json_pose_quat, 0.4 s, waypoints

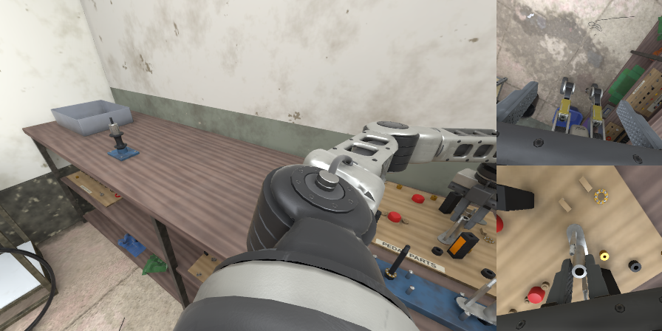R -366 -580 71, 0 0 -100, -65 76 0, 18. L 452 108 357, 0 0 -100, 0 -100 0, 110. Base. Head -74 32. Camera 64 -87 455, 23 -82 -52, -96 -27 0
{"right": {"position": [-0.366, -0.580, 0.071], "rotation": [0.002, 0.349, -0.937, 0.000], "gripper": 0.018}, "left": {"position": [0.452, 0.108, 0.357], "rotation": [0.000, 1.000, 0.001, 0.000], "gripper": 0.110}, "base": [0.000, 0.000, 0.000], "head": [-1.299, 0.550]}

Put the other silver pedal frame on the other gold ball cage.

{"right": {"position": [-0.366, -0.579, 0.104], "rotation": [0.003, 0.348, -0.937, 0.001], "gripper": 0.010}, "head": [-1.297, 0.550]}
